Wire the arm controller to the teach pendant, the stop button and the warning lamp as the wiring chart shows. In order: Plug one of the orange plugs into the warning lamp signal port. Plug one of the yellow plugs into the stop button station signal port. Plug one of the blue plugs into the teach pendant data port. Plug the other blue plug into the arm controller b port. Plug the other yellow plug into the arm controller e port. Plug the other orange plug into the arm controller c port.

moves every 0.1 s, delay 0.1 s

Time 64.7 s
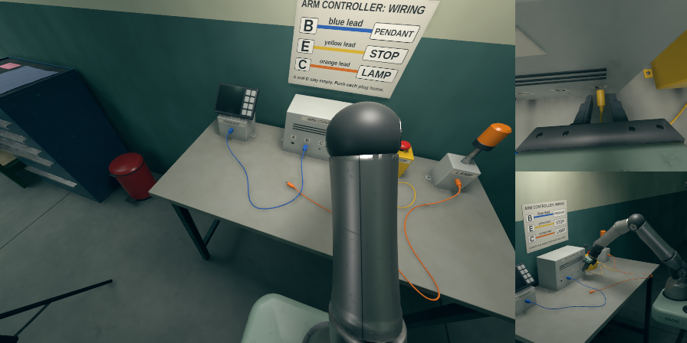C548 R594643399519585549593500464031e537545308

R491478485500495500500e496483480
R484479480499488500500e503479474
R479484478499484500500e509477470
R475490477500483501500e510480471
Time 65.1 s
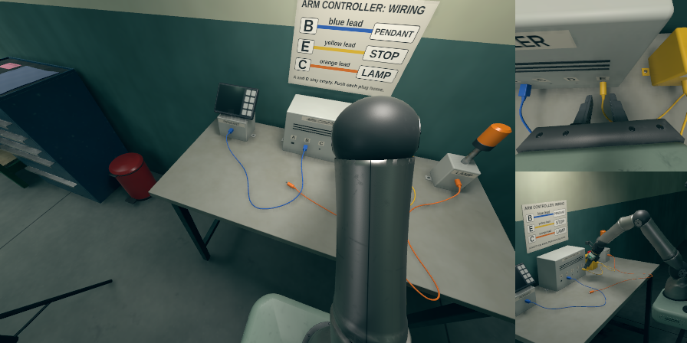C548 R589635392513585551597499476031e538536297

R470495479500482501500
R468498483500482500500
R467499485500483500500
R465500487499483501500
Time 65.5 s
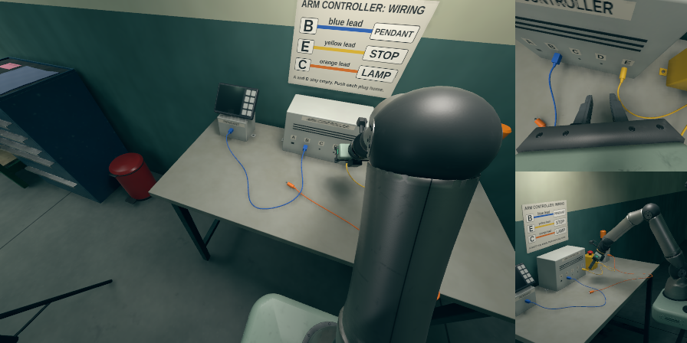C548 R576632384499585553600499503031e541530287

R464501489499483501500
R465502491500483500500
R465502491500482500500
R464502491500482500500
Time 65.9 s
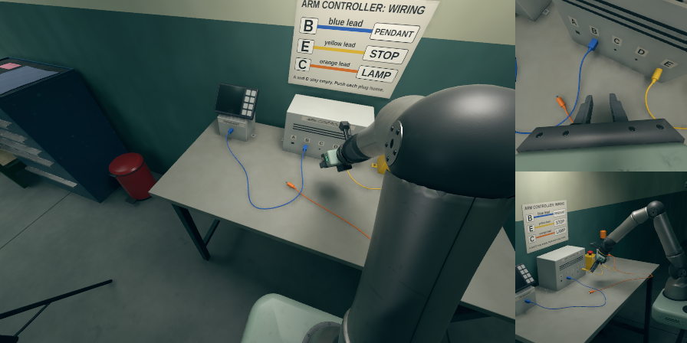C548 R560633379485585550596500529031e542528282

R464504492500483501500
R464506491500483501500
R467511492500483500500
R470517493500482500500
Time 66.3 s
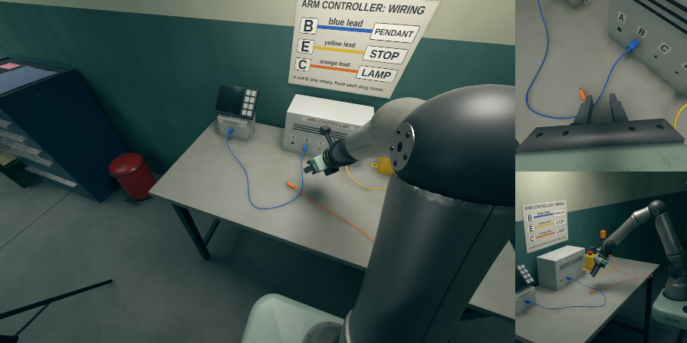C548 R544635375472585545585500553031e541528282

R477521495500484500500e497508517
R486523496500487500500
R491518497500490501500
R497511499500494501500
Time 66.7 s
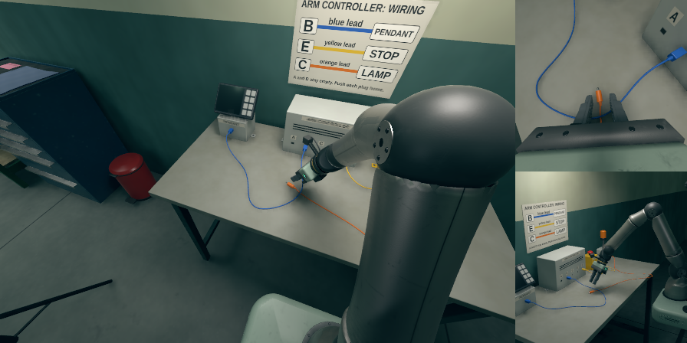C548 R535644373463585537570500571031e541532289

R498505500
hold
hold
hold
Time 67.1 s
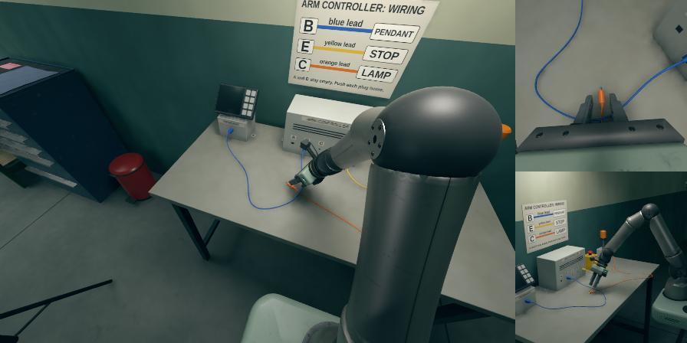C548 R535646373461585536568500574031e541532291

R498507502
R495514504
R496519503
R498520502
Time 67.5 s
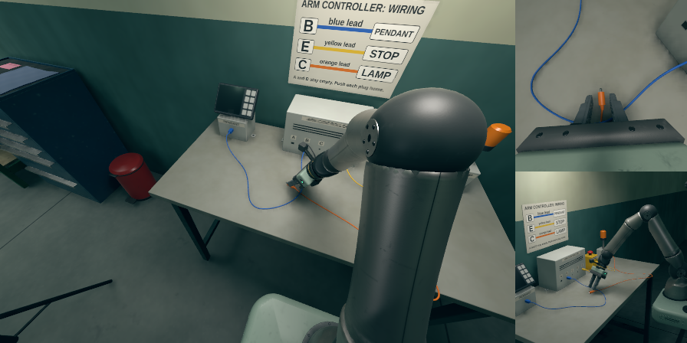C548 R533652374461585536568500574031e542535294

R499516501
R499509500
hold
R501501500
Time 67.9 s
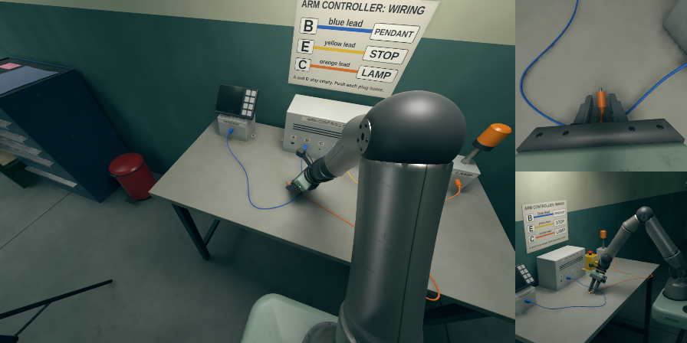C548 R533656374461585536568500573031e542537298

hold
R500500500500499500470
hold
hold
hold
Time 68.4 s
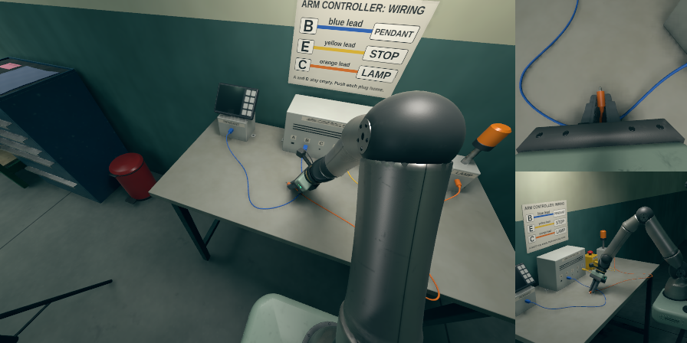C548 R533656374460585536567500574013e543537298

R498494501
R496484504501500501500
R492473507504500504500
R488465511506500507500
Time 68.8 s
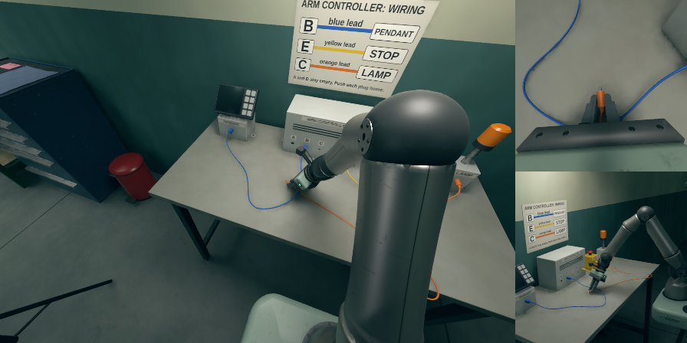C548 R532652376459584537567500574013e542534294

R486461513507500508500
R484461515507500508500
R485466514507500508500
R488473510505500506500
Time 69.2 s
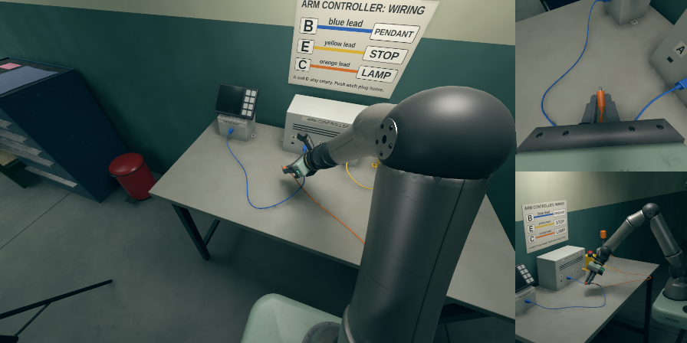C548 R525635382450574545567500574013e543531288

R493483506503500504500
hold
R500499501
hold
